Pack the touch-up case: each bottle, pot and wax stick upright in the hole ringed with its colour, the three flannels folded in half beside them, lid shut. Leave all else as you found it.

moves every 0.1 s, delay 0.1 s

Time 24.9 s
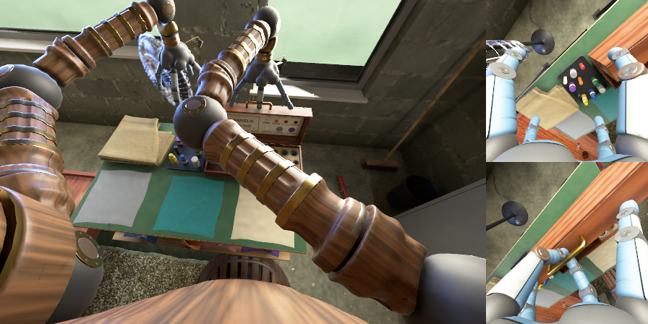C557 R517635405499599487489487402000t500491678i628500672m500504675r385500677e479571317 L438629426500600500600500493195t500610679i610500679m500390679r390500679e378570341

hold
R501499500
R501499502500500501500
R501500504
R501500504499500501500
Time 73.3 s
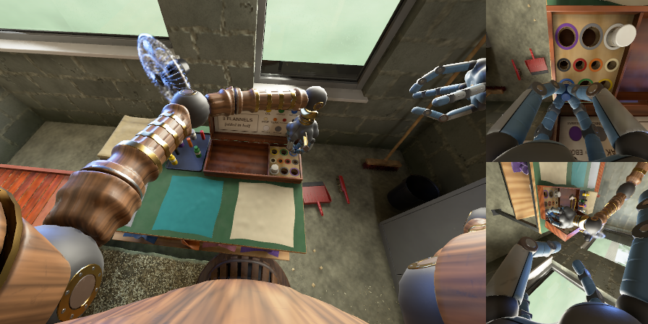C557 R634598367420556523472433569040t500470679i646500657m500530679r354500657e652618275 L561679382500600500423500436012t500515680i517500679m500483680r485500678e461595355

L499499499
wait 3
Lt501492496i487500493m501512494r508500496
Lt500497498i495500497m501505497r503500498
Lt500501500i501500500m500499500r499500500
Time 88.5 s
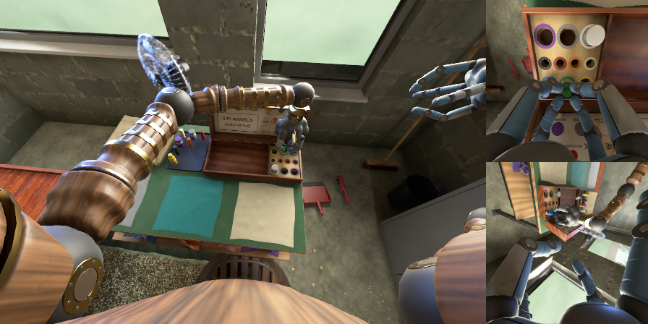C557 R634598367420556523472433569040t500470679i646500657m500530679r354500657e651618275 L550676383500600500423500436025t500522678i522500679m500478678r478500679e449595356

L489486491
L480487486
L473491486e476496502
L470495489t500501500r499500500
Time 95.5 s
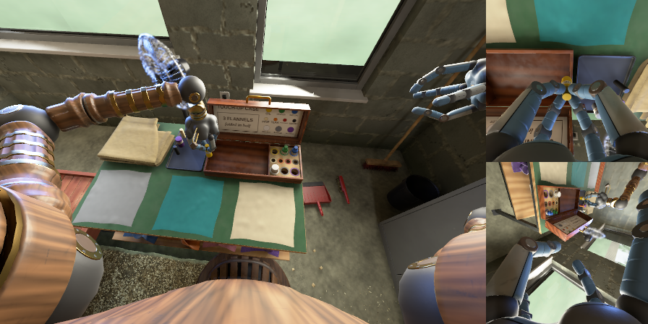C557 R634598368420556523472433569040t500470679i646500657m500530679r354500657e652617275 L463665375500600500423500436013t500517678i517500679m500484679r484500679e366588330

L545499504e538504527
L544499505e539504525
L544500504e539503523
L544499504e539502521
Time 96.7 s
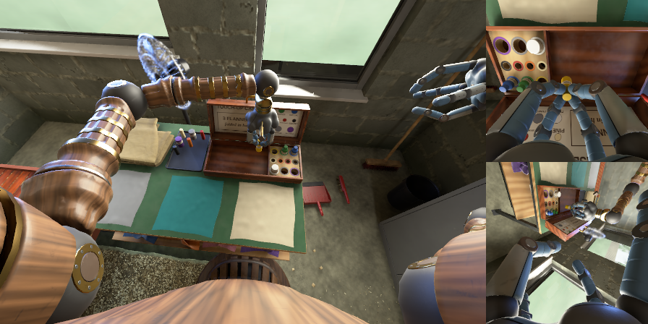C557 R634598367420556523472433569040t500470679i646500657m500530679r354500657e652617275 L520664382500600500423500436013t500517678i517500678m500484678r485500679e416589356

L527499502
L524499502
L521502502e525497503
L518505502e523499502
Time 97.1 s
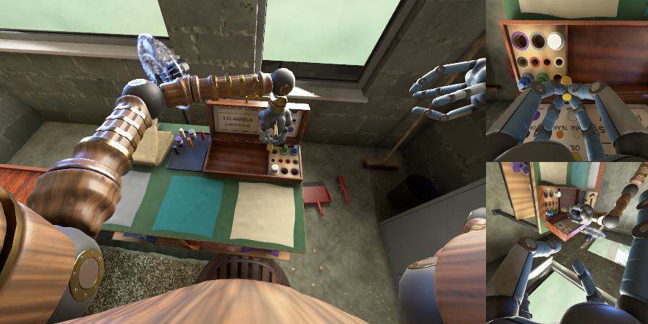C557 R634598367420556523472433569040t500470679i646500657m500530679r354500657e652617275 L532665384500600500423500436013t500517678i517500678m500484678r485500679e429590358

L514505501
L511505500
L505502500
hold
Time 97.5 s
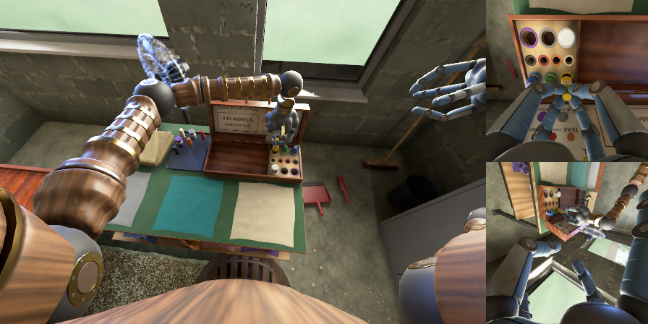C557 R634598367420556523472433569040t500470679i646500657m500530679r354500657e652617274 L538667384500600500423500436013t500517678i517500678m500484678r485500679e436590358

hold
hold
hold
L499500499
L499502499
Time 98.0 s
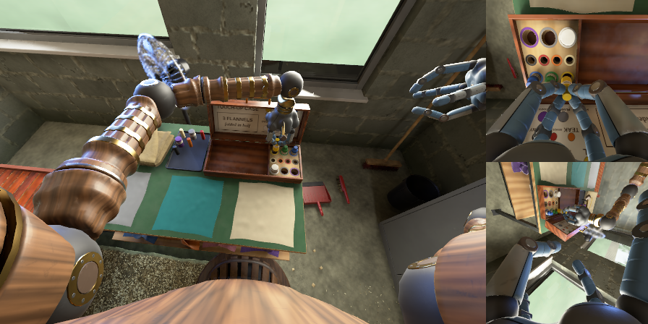C557 R634597367420556523472433569040t500470679i646500657m500530679r354500657e652618275 L538667385501600500423501436013t500517678i517500678m500484678r485500679e436590358

L498503499
L497503499
L497504499
L498504498
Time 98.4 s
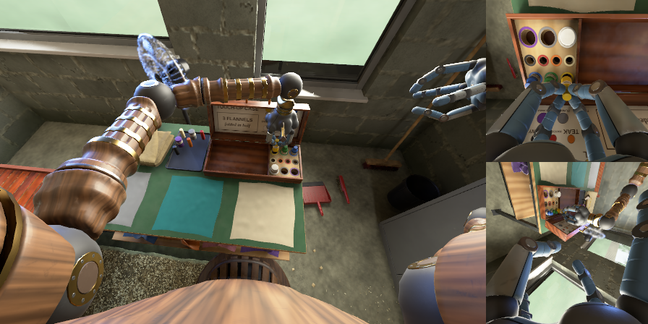C557 R634598367420556523472433569040t500470679i646500657m500530679r354500657e652618275 L538669385501600500423501436013t500517678i517500678m500484678r485500679e436591358

L499504498
L499504499
L499504499
L499504499i489501494m501510495r512500493
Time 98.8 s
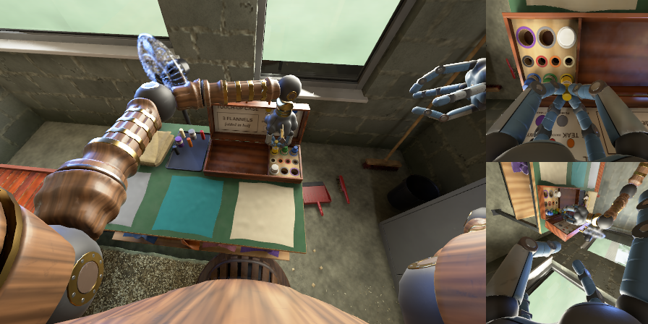C557 R634598367420556523472433569040t500470679i646500657m500530679r354500657e652618275 L538671385500600500423500436013t500517678i517500678m500484678r485500679e436592357

L499505499
L499505499
L499504499
L499504499
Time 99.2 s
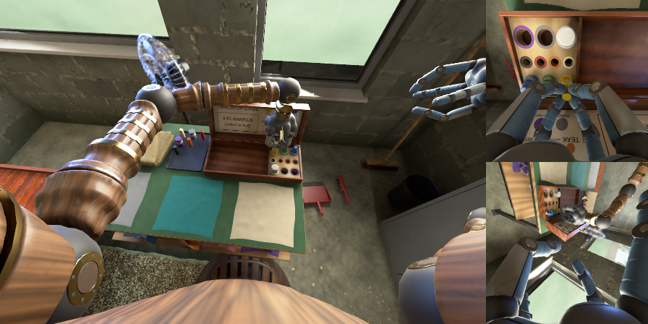C557 R634598367420556523472433569040t500470679i646500657m500530679r354500657e652618275 L538673385501600500423500436013t500517678i517500678m501484678r485500679e436594357

L499504499
L499504499
L499504499
L499505498
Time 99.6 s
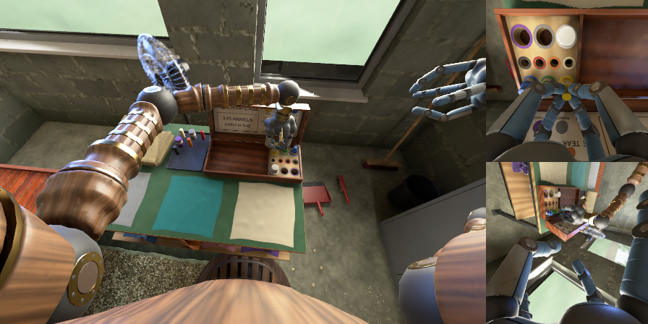C557 R634598367420556523472433569040t500470679i646500657m500530679r354500657e652618275 L538675385501600500423501436013t500517678i517500678m501484678r485500679e437595357

L499505498
L498505499e504500500
L498504499
L499504499
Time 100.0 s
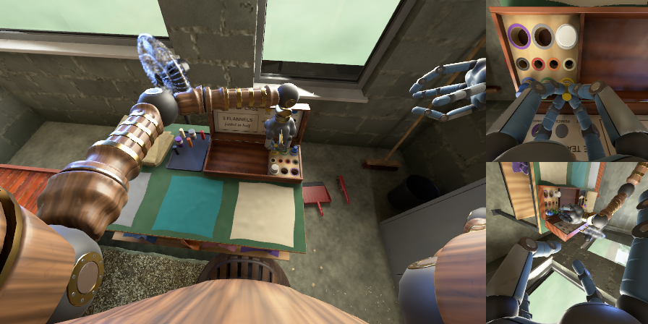C557 R634598367420556523472433569040t500470679i646500657m500530679r354500657e652618275 L538678385500600500423501436013t500517678i517500678m501484678r485500679e437596356

L499504499
hold
Lt500493496i488500494m499509495r511500495
hold
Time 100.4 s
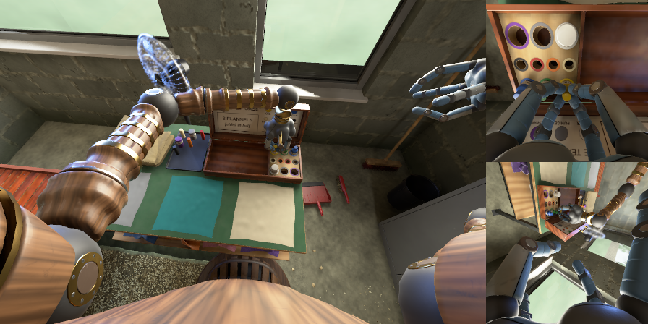C557 R634598367420556523472433569040t500470679i646500657m500530679r354500657e652618275 L538679385501600500423501436013t500517678i517500678m501484678r485500678e437596356

hold
L499499499
hold
hold
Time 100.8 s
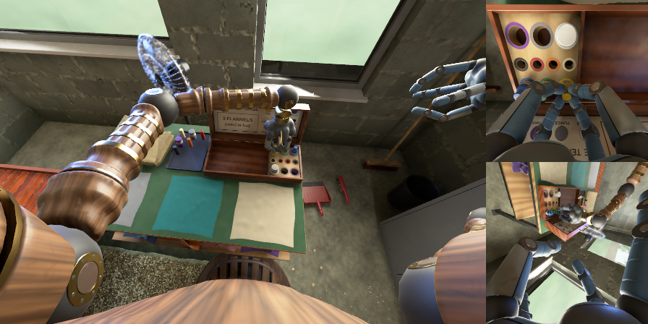C557 R634598367420556523472433569040t500470679i646500657m500530679r354500657e652618275 L538679385501600500423501436013t500517678i517500678m500484678r485500679e437596356

hold
Lt500496498i493500496m500506497r507501496
Lt500499500i499500500m500501500r501500500
Lt500501500i501500500m500499500r499500500
Lt500501500i501500500m500498500r498500500
Lt500502499i502500499m500498499
Lt500503500i503500500m500498500r497500500
Lt500503500i503500500m500498500r497500500
Lt500501500i502500500
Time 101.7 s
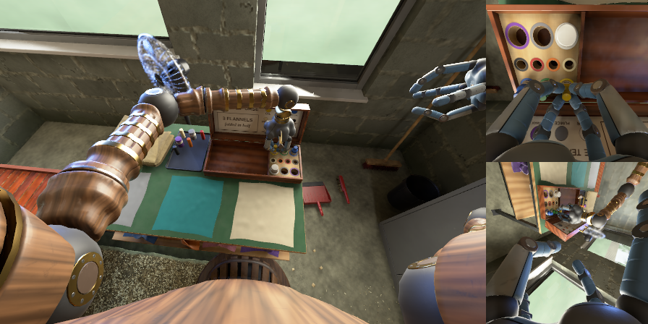C557 R634598367420556523472433569040t500470679i646500657m500530679r354500657e652618275 L538679385501600500423500436019t500520678i520500679m500481678r482500679e437596356

Lm500498500r496500500
Lt500501500m500498500r497500500
Lt500501501
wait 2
L499493499
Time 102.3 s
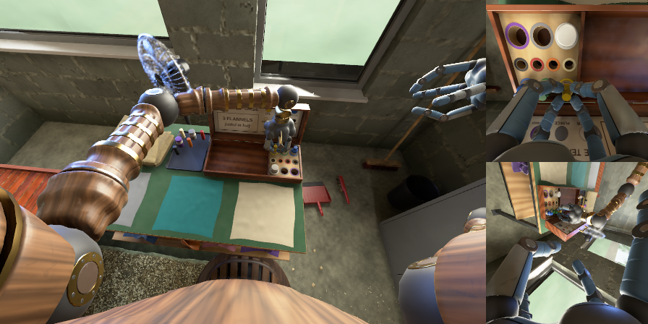C557 R634598367420556523472433569040t500470679i646500657m500530679r354500657e652618275 L538679385501600500423501436024t500522679i522500678m500478678r478500679e437596356

L498487498
L497484497
L495484495
L487484489
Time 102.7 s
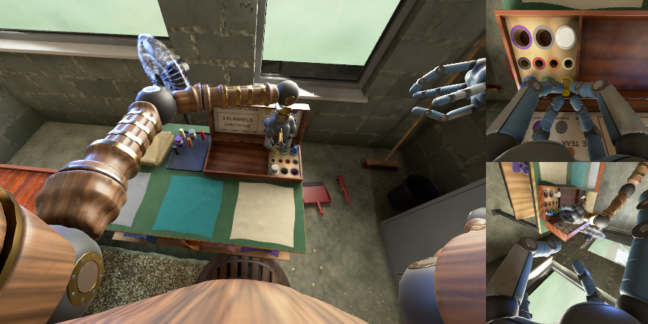C557 R634598367420556523472433569040t500470679i646500657m500530679r354500657e652618275 L537674384501600500423501436024t500522679i522500678m500478678r478500679e436595357

L478487483e479495500
L471492485e475496499
L468496491t500501500i501500501m500499501
L464499495
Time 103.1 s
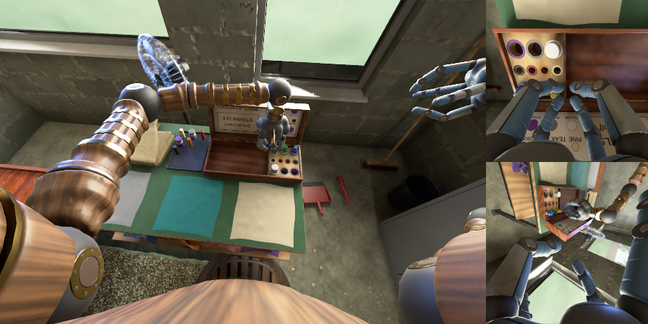C557 R634598367420556523472433569040t500470679i646500657m500530679r354500657e652618275 L527669379501600501423501436024t500522679i522500678m500478678r478500679e426592357

L461500497m500499500
L457500498e465499492
L454500498t500501500i501500500m500499500r499500500e463497490
L451499499e461498487
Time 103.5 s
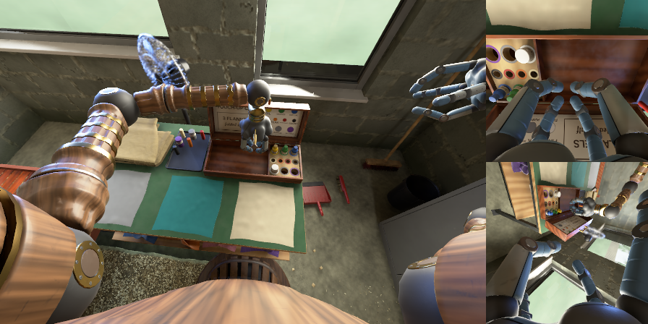C557 R634598367420556523472433569040t500470679i646500657m500530679r354500657e652617275 L510669378501600501423501436025t500523679i523500679m500477679r478500679e410593353

L448500499t500502500i502500500m500498500r498500500e460497485
L447500501t500501500
L448500502
L448500502
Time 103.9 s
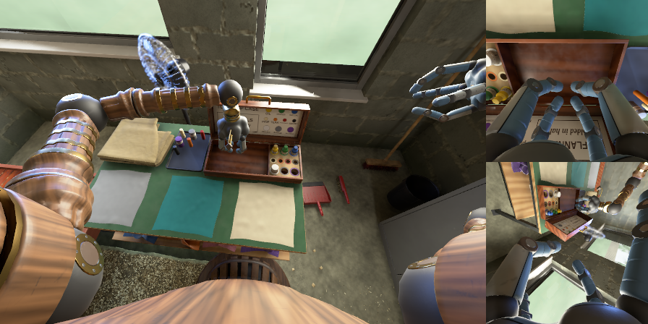C557 R634598367420556523472433569040t500470679i646500657m500530679r354500657e652618275 L487670378501600501423501436029t500524679i524500679m500476679r476500679e390592346

L448500503e465494479
L447500504e467491479
L447499505e468493477
L448500506e470495476
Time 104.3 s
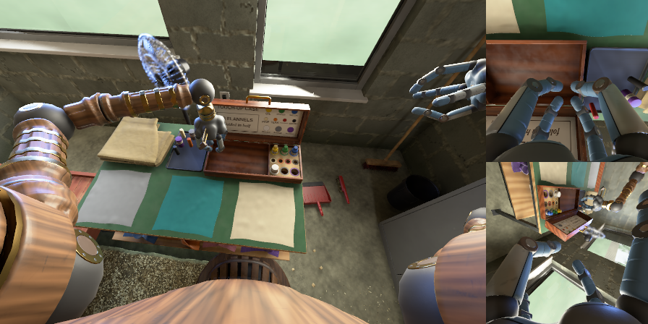C557 R634598367420556523472433569040t500470679i646500657m500530679r354500657e652617275 L464670380501600500423501436029t500524679i525500679m500475679r476500679e372590335

L449500506e474495477
L451501506e477495478
L453501507e480495480
L457500506e483495482
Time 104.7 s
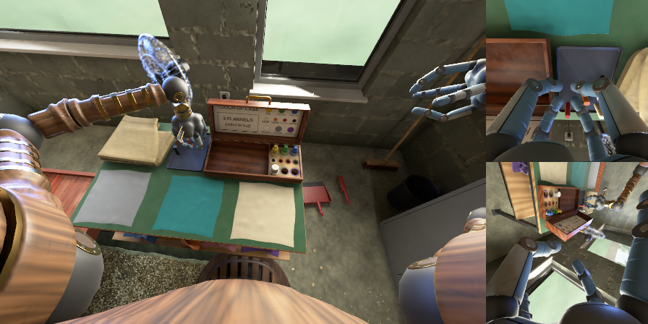C557 R635598368420556523472433569040t500470679i646500657m500530679r354500657e652618275 L443670383501600500423501436029t500524679i525500679m500475679r476500679e359588323

L460500505e486496484
L464501505e488495486
L468503504e491499488
L472510503e494504490
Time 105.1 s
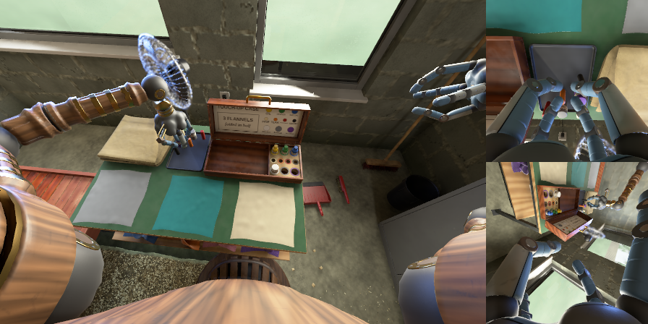C557 R635598368420556523472433569040t500470679i646500657m500530679r354500657e652618275 L426671386501600500423501436029t500524679i525500679m500475679r476500679e351586315

L477518502e496507492
L485521501
L494520500
L499517499
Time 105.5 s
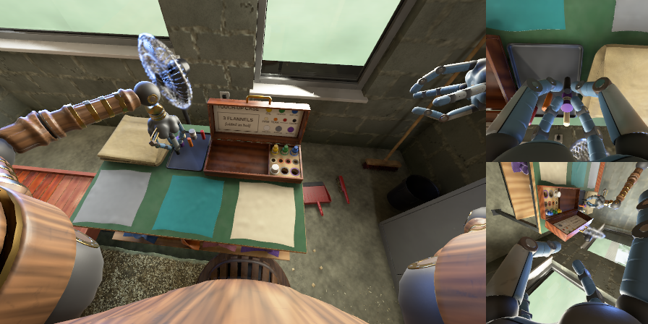C557 R635597368420556523472433569040t500470679i646500657m500530679r354500657e653617275 L418678387501600500423501436029t500524679i525500679m500475679r476500679e349589310

L499515499
L499508499
hold
hold
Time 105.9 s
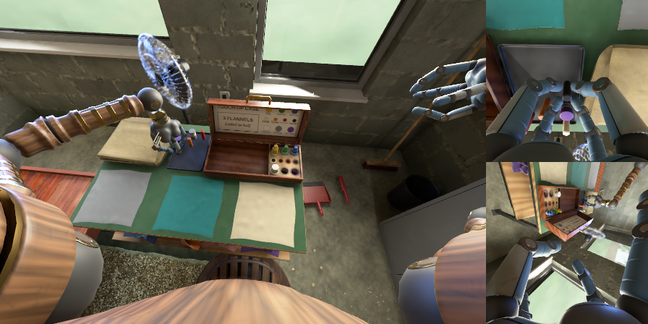C557 R635597368420556523472433569040t500470679i646500657m500530679r354500657e652617275 L418683387501600500423500436029t500524679i525500679m500475679r476500679e350592310

L499500499
Lt500497500i496500500m500502500r503500500
Lt500495500i494500500m500505500r506500500
Lt500495500
Lt500495500i493500499m500505500r506500499
Lt500495500i493500499m500505500r506500499
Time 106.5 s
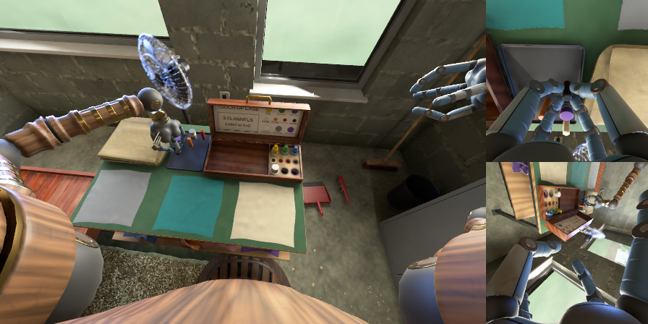C557 R635597368420556523472433569040t500470679i646500657m500530679r354500657e652617275 L418683387501600500423500436021t500520679i520500680m500479679r480500679e350592310

Lt500495500m500505500r506500500
Lt500499500i499500500m500505500r501500500
Lt500498499i495501498m500503498r504500498
Lt500494497i491501495m500508496r508500495
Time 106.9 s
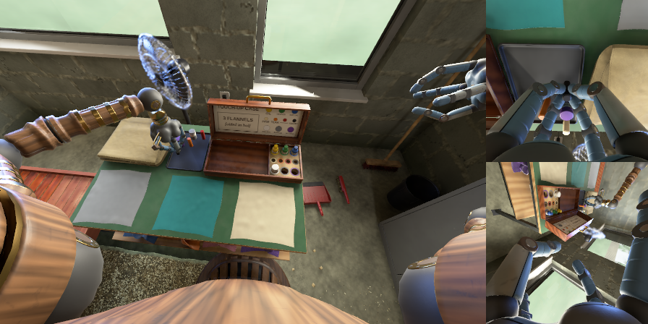C557 R635597368420556523472433569040t500470679i646500657m500530679r354500657e652617275 L418683387501600500423500436015t500517680i517499680m500482680r483500680e350592310

Lt500492496i488500494m500509494r511500494
Li489500494
hold
hold
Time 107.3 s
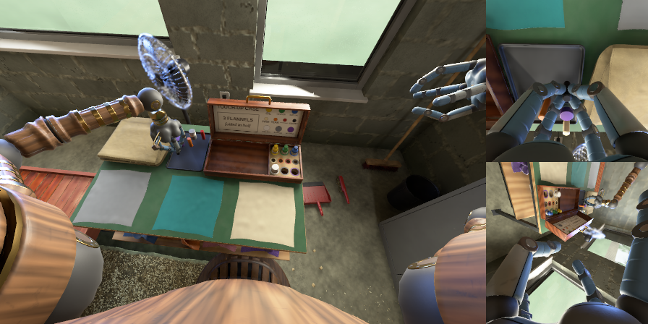C557 R635597368420556523472433569040t500470679i646500657m500530679r354500657e652617275 L418683387501600500423500436013t500516679i516500679m500483679r483500679e350592310

hold
L499494499
L499487499
L499483499
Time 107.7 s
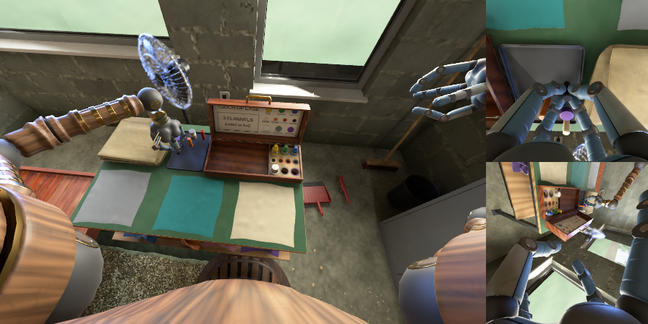C557 R635597368420556523472433569040t500470679i646500657m500530679r354500657e652617275 L418683387501600500423500436013t500516679i516500679m500483679r483500679e350592310

L499482499
L501481499e500489504
L505480498e501487506
L514482496e504491509
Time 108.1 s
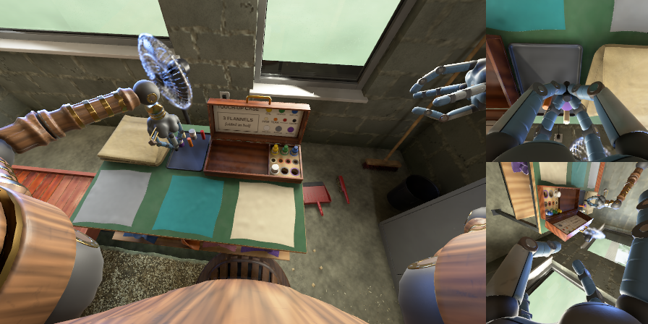C557 R635598368420556523472433569040t500470679i646500657m500530679r354500657e652617275 L418675387501600500423501436013t500516679i516500679m500483679r483500679e349588310

L522487494e508495513
L528493494
L530497493
L533499492
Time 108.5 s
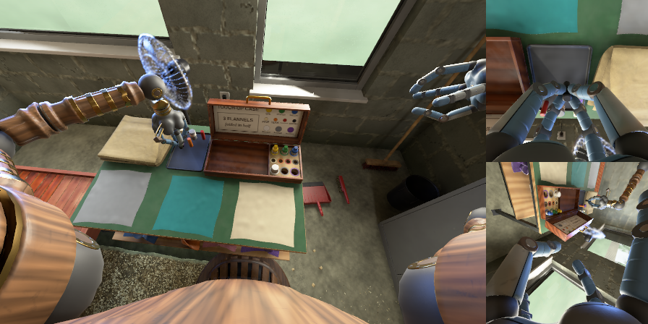C557 R635598368420556523472433569040t500470679i646500657m500530679r354500657e652618275 L427669385500600500423500436013t500516679i516500679m500483679r483500679e351585314

L536500491
L539500492e520502523
L540499492
L540499493
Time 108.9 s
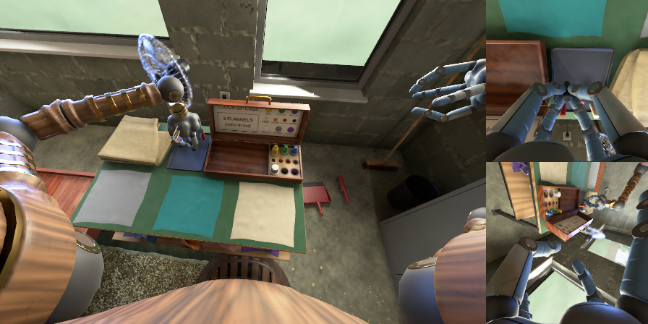C557 R635598368420556523472433569040t500470679i646500657m500530679r354500657e652618275 L444669382500600500423500436013t500516679i516500679m500483679r483500679e358587322

L541500493
L542500494m500508496e529504525
L543499494e531503525
L544499494e533504524
